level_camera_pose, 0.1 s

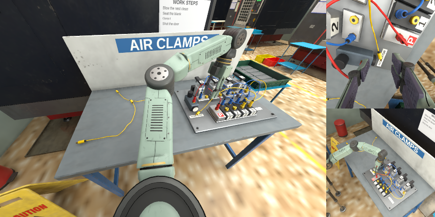R 250 342 478, -14 98 -16, 50 -7 -86, 45. Base. Head -4 44. Camera 491, 0 69 72, 100 0 0
R563585369486598484550493414045 B500500500 E500500

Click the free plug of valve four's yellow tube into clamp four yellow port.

R562587369487598486551495414019
